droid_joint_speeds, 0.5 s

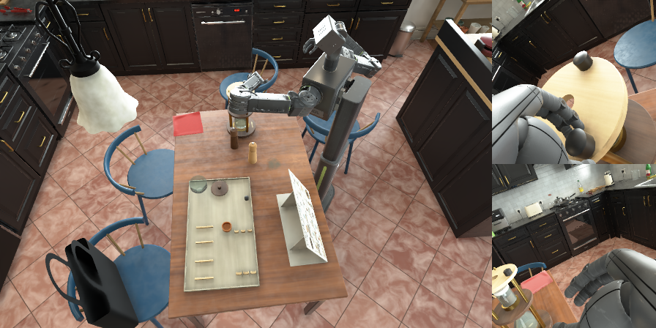R joints -49 43 67 130 120 -67 22, 301 -341 448, 8 86 -50, 100 -9 0, 27, tips 13 20 105, 18 59 106, 3 59 106, -11 60 102, -23 61 92. L joints 108 46 -118 129 53 -56 75, 457 103 346, -2 1 -100, -93 37 2, 29, tips 13 -18 104, 20 -60 105, 5 -60 105, -8 -35 50, -19 -34 46. Torso joints 862. Base. Camera -268 1220 1516, 32 -49 -81, -84 -55 0

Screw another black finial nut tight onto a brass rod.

[0.00, 0.00, 0.00, 0.01, 0.00, 0.00, 0.01, 0.66, 0.000, 0.000, 0.000, 0.000, 0.000, 0.000, 0.000, 0.000, 0.000, 0.000, 0.000, 0.000, 0.000, 0.000, 0.000, 0.15, -0.31, -0.14, -0.03, 0.13, -0.39, 0.85, 0.63, 0.000, 0.000, 0.000, 0.000, 0.000, 0.000, 0.000, -0.002, 0.000, 0.000, 0.001, 0.010, 0.000, 0.001, 0.007, 0.001, 0.000, 0.000, 0.000]
